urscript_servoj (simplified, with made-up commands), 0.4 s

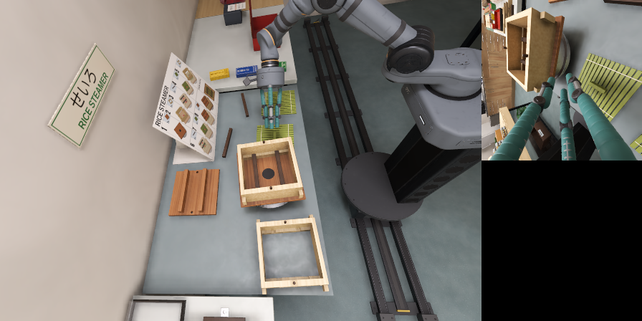R joints 11 10 51 88 24 81 50, 619 27 142, 3 71 -70, 84 -39 -37, 29. Torso joints 721. Base. Camera 615 580 813, 15 -51 -85, -99 -3 -16
servoj([0.1928, 0.1765, 0.8929, 1.5295, 0.4127, 1.4053, 0.8751])
rq_move(196)
set_torso([0.721])
set_base([0.000, 0.000, 0.0000])

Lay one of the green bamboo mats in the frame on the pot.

servoj([0.2129, 0.2063, 1.0420, 1.5158, 0.4705, 1.3066, 0.7690])
set_base([0.000, 0.000, -0.0001])
